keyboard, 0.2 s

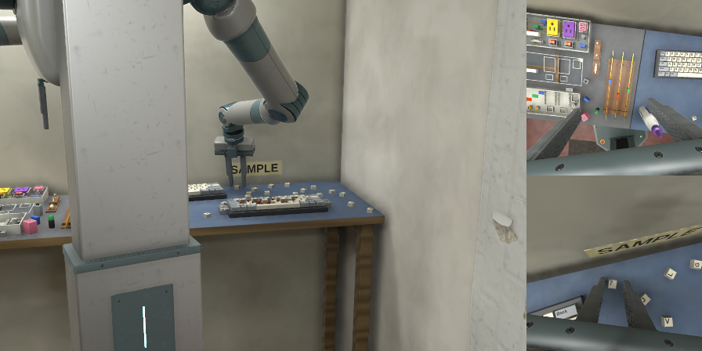R -87 511 1995, 5 95 31, 99 0 -17, 33. L -547 261 1703, 0 100 0, 89 0 45, 128. Base. Camera 1334, 0 24 97, 100 0 0

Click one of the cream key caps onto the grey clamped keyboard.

R> a1 f1
